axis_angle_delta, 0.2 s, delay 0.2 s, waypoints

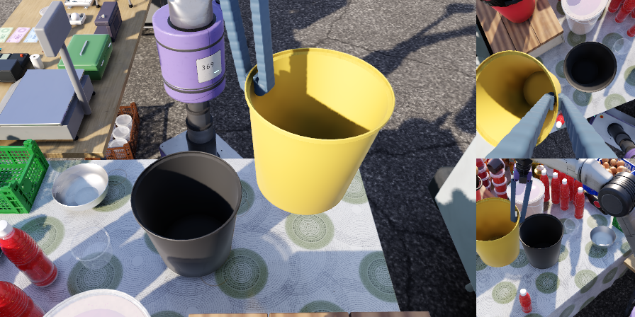R 774 -307 590, 19 6 -98, -93 -31 -20, 4. Camera 1262 -748 1086, -52 41 -75, 63 78 0

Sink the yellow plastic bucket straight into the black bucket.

position: -10.7 -10.8 0.3; rotation: 0.00 -0.03 -1.00 7.5; gripper: 0.0
